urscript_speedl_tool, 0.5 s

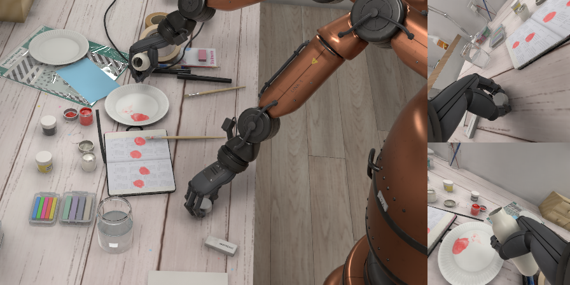R -103 1047 1295, -9 91 -40, -98 -1 21, 0, tips 14 37 100, 18 43 104, 5 37 100, -10 40 100. L 49 1100 964, 0 100 0, 85 0 52, 23, tips 12 -22 104, 18 -55 105, 3 -58 105, -10 -53 102. Camera 1111, 4 69 72, 100 -6 0

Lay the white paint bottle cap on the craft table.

speedl(in_tool([-0.013, -0.001, 0.006, 0.00, -0.19, -0.01]), a=5) # right
rq_move(255) # right
set_thumb([0.000, 0.000, 0.000]) # right
set_index([0.000, 0.000, 0.000]) # right
set_middle([0.000, 0.000, 0.000]) # right
set_ring([0.000, 0.000, 0.000]) # right
speedl(in_tool([-0.001, 0.000, -0.027, -0.01, 0.00, 0.00]), a=5) # left
rq_move(138) # left
set_thumb([-0.004, 0.051, 0.007]) # left
set_index([0.001, -0.036, 0.004]) # left
set_middle([-0.001, -0.034, 0.003]) # left
set_ring([0.000, -0.020, 0.000]) # left
